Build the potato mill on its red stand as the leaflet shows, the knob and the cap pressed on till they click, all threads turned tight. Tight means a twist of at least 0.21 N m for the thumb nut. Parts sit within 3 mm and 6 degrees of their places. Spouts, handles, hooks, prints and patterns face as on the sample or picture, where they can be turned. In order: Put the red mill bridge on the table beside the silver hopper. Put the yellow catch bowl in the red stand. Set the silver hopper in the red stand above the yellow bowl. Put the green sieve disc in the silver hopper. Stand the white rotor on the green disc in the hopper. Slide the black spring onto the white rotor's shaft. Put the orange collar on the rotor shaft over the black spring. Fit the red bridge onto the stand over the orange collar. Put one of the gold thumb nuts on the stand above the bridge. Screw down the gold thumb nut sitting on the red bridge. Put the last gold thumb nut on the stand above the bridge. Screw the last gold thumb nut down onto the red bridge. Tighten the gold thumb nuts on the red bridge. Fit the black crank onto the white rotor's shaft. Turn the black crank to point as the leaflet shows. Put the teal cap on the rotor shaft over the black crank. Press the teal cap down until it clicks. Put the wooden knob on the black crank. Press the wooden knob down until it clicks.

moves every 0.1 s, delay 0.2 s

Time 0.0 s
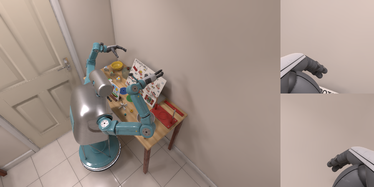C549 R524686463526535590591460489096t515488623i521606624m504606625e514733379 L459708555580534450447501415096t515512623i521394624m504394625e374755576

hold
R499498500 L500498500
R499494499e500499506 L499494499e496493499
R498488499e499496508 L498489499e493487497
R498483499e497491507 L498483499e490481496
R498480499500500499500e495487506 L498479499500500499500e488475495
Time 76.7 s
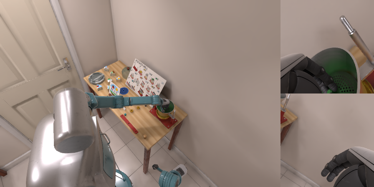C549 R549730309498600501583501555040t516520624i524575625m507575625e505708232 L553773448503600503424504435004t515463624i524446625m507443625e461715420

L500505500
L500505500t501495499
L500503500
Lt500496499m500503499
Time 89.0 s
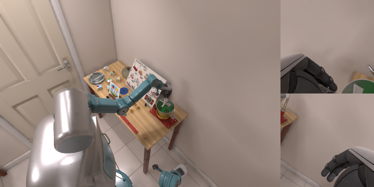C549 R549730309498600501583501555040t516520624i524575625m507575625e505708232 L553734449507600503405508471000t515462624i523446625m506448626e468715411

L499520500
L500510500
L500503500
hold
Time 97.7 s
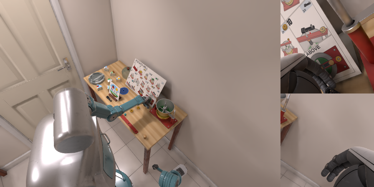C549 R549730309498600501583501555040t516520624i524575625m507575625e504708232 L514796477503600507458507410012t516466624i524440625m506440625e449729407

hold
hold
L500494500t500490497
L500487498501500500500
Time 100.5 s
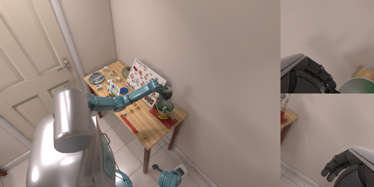C549 R549730309498600501583501555040t516520624i524575625m507575625e504708232 L553737448506600504414508449009t516465624i524441625m507442625e463716417

L500511500500500502500
L500513500
L500514500t499490497
L500514500
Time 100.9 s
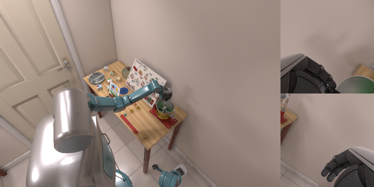C549 R549730309498600501583501555040t516520624i524575625m507575625e504708232 L553740448505600504414506449009t516465624i524441625m507442625e463716416

L499514500
L500513500
L500513500
L500514500
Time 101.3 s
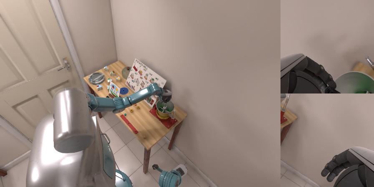C549 R549730309498600501583501555040t516520624i524575625m507575625e504708232 L552746448505600504414506449009t516465624i524441625m507442625e462717415

L500514500
L500513500
L500514500
L500514500
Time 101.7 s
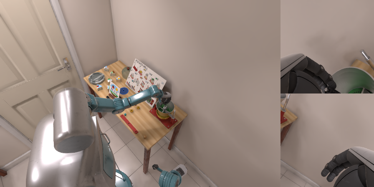C549 R549730309498600501583501555040t516520624i524575625m507575625e504708232 L552752448505600504414506449009t516465624i524441625m507442625e461719414

L500513500
L501513500
L501512500
L501510501
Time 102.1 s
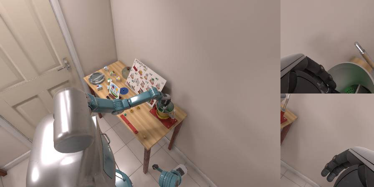C549 R549730309498600501583501555040t516520624i524575625m507575625e504708232 L553758448505600504414506449009t516465624i524441625m507442625e460720414

L501507501
L501503501
hold
hold
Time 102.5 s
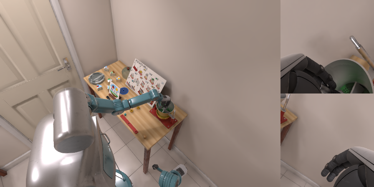C549 R549730309498600501583501555040t516520624i524575625m507575625e504708232 L553761448505600504414506449009t515465624i524441625m507442625e461720413

Lt500492497i499503499m499504498
L500499500t500497499i500501499m500501499
Lt500501500i500499500m500499500
L500498500t500501500i500499500m501498500
Lt500502500i500498500m500498500
Lt500502500i500498500m500498500
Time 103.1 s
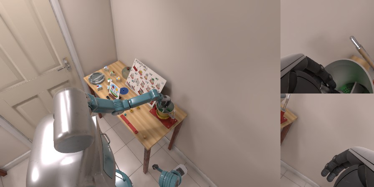C549 R549730309498600501583501555040t516520624i524575625m507575625e504708232 L553761448505600504414506449011t516466624i524440625m506441625e461720413

Lt500506500i500494500m500493500
Lt500508500i500492500m500491500
hold
Lt500505500
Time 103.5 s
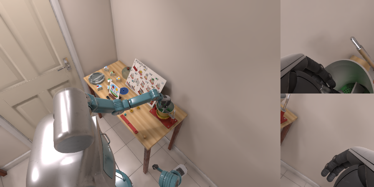C549 R549730309498600501583501555040t516520624i524575625m507575625e504708232 L553761448505600504414506449017t515469624i524437625m507437625e461720413

L500498500i500498500m500498500
L499492501t500506500i500495500m500495500
L498484503499499500500
L494478511499497500500
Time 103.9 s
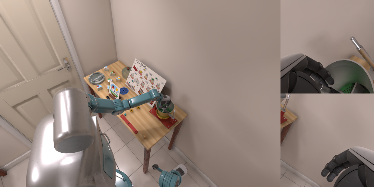C549 R549730309498600501583501555040t516520624i524575625m507575625e504708232 L553761448505600504414506449031t515476624i524430625m507430625e461720413

L489473521500496500500
L484471530500494501500
L480471535499492501500
L479472537499491501500
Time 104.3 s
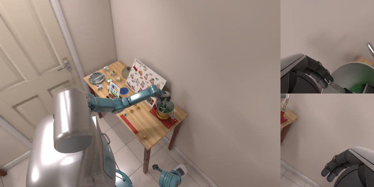C549 R549730309498600501583501555040t516520624i524575625m507575625e504708232 L550752453505600504416506446040t515480624i524426625m507425625e460718416

L477475537499491501500
L472485535499490501500
L467499531499490501500
L464517521500490501500
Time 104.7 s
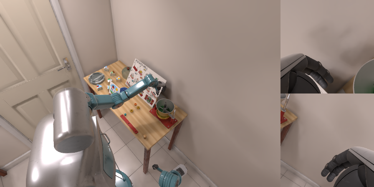C549 R549730309498600501583501555040t516520624i524575625m507575625e504708232 L541740469503600503424504436040t515481624i524426625m507425625e458714424

L465530511500491500500
L466538505499492500500
L467540503499493501500
L468541502500493501500
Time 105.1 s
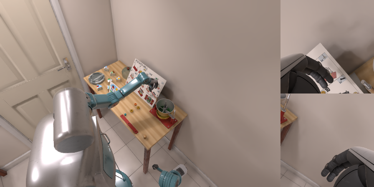C549 R549730309498600501583501555040t516520624i524575625m507575625e504708232 L526745478502600502434503425040t515481624i524426625m507425625e448718426

L469540502500492500500
L468540502499492501500
L468540502499493501500
L468540503500493500500
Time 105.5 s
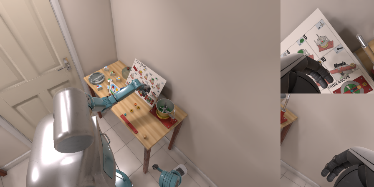C549 R549730309498600501583501555040t516520624i524575625m507575625e504708232 L512763480501600502443502418040t515481624i524426625m507425625e436726421

L469539503500493500500
L473534502499494501500
L477528501499495501500
L484520501500496500500
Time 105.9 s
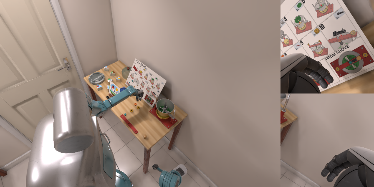C549 R549730309498600501583501555040t516520624i524575625m507575625e504708232 L498780481501600501452501412040t515481624i524426625m507425625e427730416

L490513501
L495506500500499500500
hold
hold
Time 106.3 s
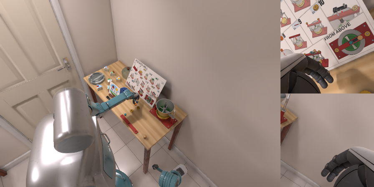C549 R549730309498600501583501555040t516520624i524575625m507575625e504708232 L490789481500600500457500410040t515481624i524426625m507425625e423732414

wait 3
L501500500
hold
hold
L500501500
L500505500
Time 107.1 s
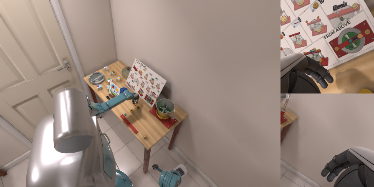C549 R549730309498600501583501555040t516520624i524575625m507575625e504708232 L490790481500600500458500409040t515481624i524426625m507425625e423732414

L500511500
L500517500
L500520500
L500517500
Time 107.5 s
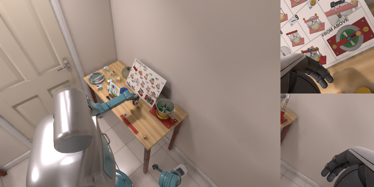C549 R549730309498600501583501555040t516520624i524575625m507575625e504708232 L490793481500600500458500409040t515481624i524426625m507425625e424732413

L501511500
L500506500
L500502500
hold
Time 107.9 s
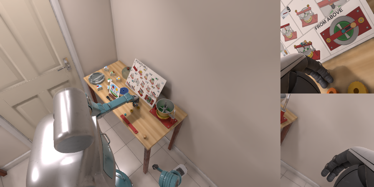C549 R549730309498600501583501555040t516520624i524575625m507575625e504708232 L490799481500600500458500409040t515481624i524426625m507425625e427732413

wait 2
Lt500498500i500502500m500502500
Lt500492500i500507500m500508500
Lt500489500i500511500m500512500
Lt500490500i500510500
Lt501490498i499504499m499504498
